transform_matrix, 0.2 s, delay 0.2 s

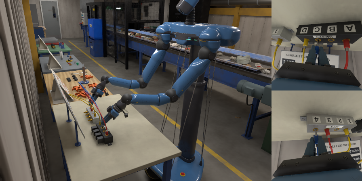R 681 -374 97, 69 13 -71, -19 98 0, 14. L 735 -56 94, 61 -34 -71, 49 87 0, 14. Base. Camera 1264 1022 795, -55 -75 -37, -81 59 1
right matrix: -0.698 -0.186 0.691 0.681 -0.131 0.983 0.132 -0.374 -0.704 0.001 -0.711 0.097; gripper: 0.014
left matrix: -0.618 0.490 0.615 0.735 0.349 0.872 -0.344 -0.056 -0.704 0.002 -0.710 0.094; gripper: 0.014
base: 0.000 0.000 0.000

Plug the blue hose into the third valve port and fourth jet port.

right matrix: -0.698 -0.186 0.692 0.681 -0.131 0.983 0.131 -0.374 -0.704 0.001 -0.710 0.076; gripper: 0.000
left matrix: -0.618 0.490 0.615 0.734 0.348 0.872 -0.345 -0.055 -0.705 0.001 -0.709 0.074; gripper: 0.000
